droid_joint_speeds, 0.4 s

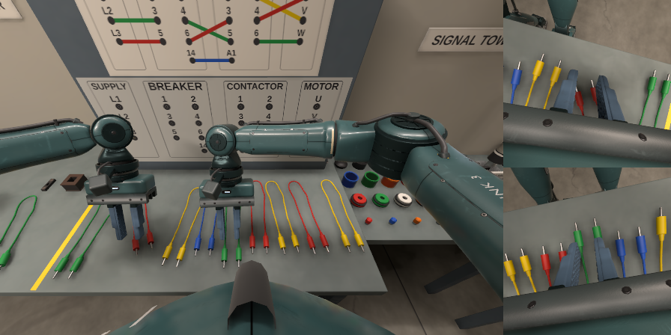R joints 84 4 -98 81 114 -90 -108, 338 49 69, -50 -2 -86, -5 100 0, 20. L joints 86 58 -96 110 109 -100 -125, 323 254 98, -50 -1 -87, -3 100 1, 26. Torso joints 359. Base. Head 0 44. Camera 111 0 491, 72 0 -69, 0 -100 0

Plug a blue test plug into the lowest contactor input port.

[-0.11, -0.38, 0.00, -0.60, -0.06, -0.06, -0.20, 0.81, -0.08, -0.06, -0.02, -0.08, -0.06, 0.07, -0.01, 0.77, 0.000, 0.000, 0.000, 0.000, 0.00, 0.00]
